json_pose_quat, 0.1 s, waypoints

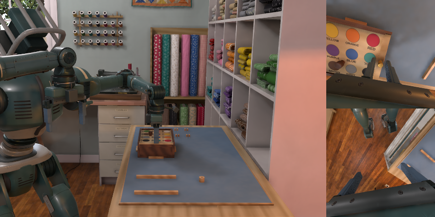R 351 -39 267, 0 0 -100, 0 100 0, 110. L 295 448 91, 0 0 -100, 67 -74 0, 28. Base. Camera 1271 -649 560, -63 74 -22, 76 65 1
{"right": {"position": [0.351, -0.039, 0.267], "rotation": [0.000, 0.000, -1.000, 0.000], "gripper": 0.110}, "left": {"position": [0.295, 0.448, 0.091], "rotation": [0.000, 0.933, 0.359, 0.001], "gripper": 0.028}, "base": [0.000, 0.000, 0.000]}

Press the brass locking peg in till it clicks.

{"right": {"position": [0.350, -0.039, 0.268]}, "left": {"position": [0.295, 0.448, 0.092], "rotation": [0.001, 0.934, 0.358, 0.000]}}
